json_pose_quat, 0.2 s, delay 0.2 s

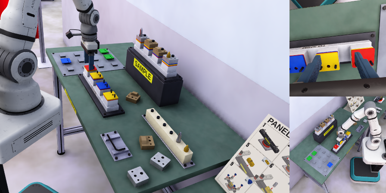R 442 -5 122, -1 -1 -100, 57 82 -1, 65. Base. Camera -458 -724 691, 77 35 -53, 48 -87 13
{"arm": {"position": [0.442, -0.005, 0.122], "rotation": [0.002, -0.299, -0.954, 0.007], "gripper": 0.065}, "base": [0.000, 0.000, 0.000]}

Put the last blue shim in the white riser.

{"arm": {"position": [0.492, 0.103, 0.109], "rotation": [0.001, -0.305, -0.952, 0.002]}, "base": [0.000, 0.000, -0.001]}
